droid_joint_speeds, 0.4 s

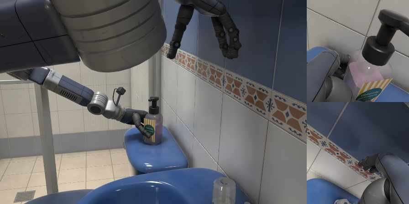R joints 22 103 -65 85 67 -98 58, 544 -59 1120, 0 0 -100, 100 0 0, 96, tips 15 -12 123, 21 106 124, 4 106 125, -13 107 122, -28 104 102. L joints 86 63 -117 74 34 3 97, 546 418 751, 55 -56 -62, -72 -69 -1, 56, tips 17 -11 124, 21 -82 126, 4 -82 125, -13 -81 122, -28 -78 109. Torso joints 523. Camera 328 -635 1203, 19 94 -29, 98 -20 0

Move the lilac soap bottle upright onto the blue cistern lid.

[0.00, 0.00, 0.00, 0.00, 0.00, 0.00, 0.00, 0.00, 0.000, 0.000, 0.000, 0.000, 0.000, 0.000, 0.000, 0.000, 0.000, 0.000, 0.000, 0.000, 0.000, 0.000, 0.000, 0.12, 0.18, -0.17, 0.05, 0.06, 0.16, 0.07, 0.06, -0.003, 0.039, 0.000, 0.000, -0.037, 0.001, 0.000, -0.038, 0.000, 0.000, -0.039, 0.000, 0.000, -0.047, -0.010, 0.000]
